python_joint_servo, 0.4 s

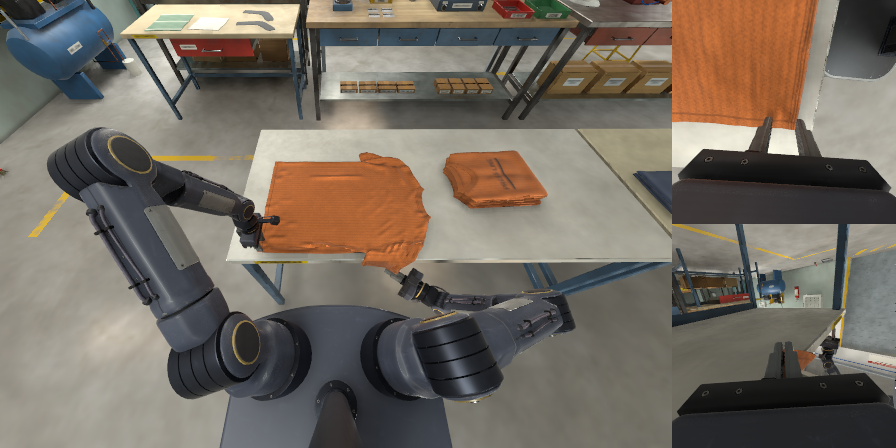R joints 74 93 15 84 -133 -64 0, 363 -205 720, 57 82 0, -82 57 0, 3. L joints 15 45 0 109 -46 28 -64, 422 276 832, 0 0 -100, -100 0 0, 33. Torso joints 579. Base. Head 0 58. Camera 42 -1 1579, 53 0 -85, 0 -100 0
right.servo_j([1.286, 1.628, 0.254, 1.471, -2.313, -1.119, 0.004])
right.gripper.move(0.003)
left.servo_j([0.266, 0.790, 0.006, 1.908, -0.798, 0.485, -1.109])
left.gripper.move(0.033)
torso.move(0.579)
base.move(0.000, 0.000, 0.000)
head.move(0.001, 1.011)

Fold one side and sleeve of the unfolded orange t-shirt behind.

right.gripper.move(0.000)
left.servo_j([0.267, 0.814, -0.008, 1.899, -0.809, 0.461, -1.100])
base.move(0.000, 0.000, -0.001)
head.move(-0.001, 1.011)
